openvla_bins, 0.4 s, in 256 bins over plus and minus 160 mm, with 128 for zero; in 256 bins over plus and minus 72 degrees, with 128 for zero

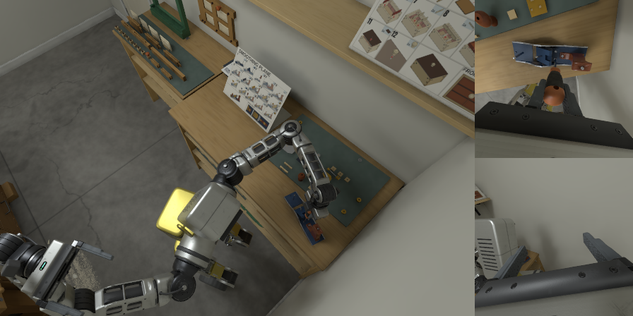R -321 280 601, 93 36 1, -31 82 -48, 110. L 303 226 1137, -4 48 87, 27 85 -46, 31. Base. Camera 1321, -7 -46 -88

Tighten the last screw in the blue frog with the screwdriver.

128 128 128 128 128 128 255 129 129 129 123 98 69 1 128 128 128
